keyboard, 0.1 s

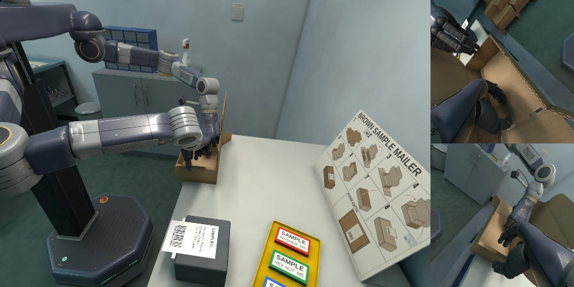R -50 429 522, 2 100 5, 14 -6 99, 37, tips 15 20 124, 24 73 126, 6 73 125, -10 40 66, -21 39 59. L 3 495 704, 18 96 21, 6 -23 97, 37, tips 15 -21 125, 23 -71 125, 7 -75 127, -10 -40 66, -22 -39 60. Base. Camera 1319, 3 56 83, 100 -6 0

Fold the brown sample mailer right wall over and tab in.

R> f7 i1 x9 thumb 0 2 0 index 0 -3 0 middle 0 -2 0 L> r1 z18 index 1 1 0 middle -1 1 -1
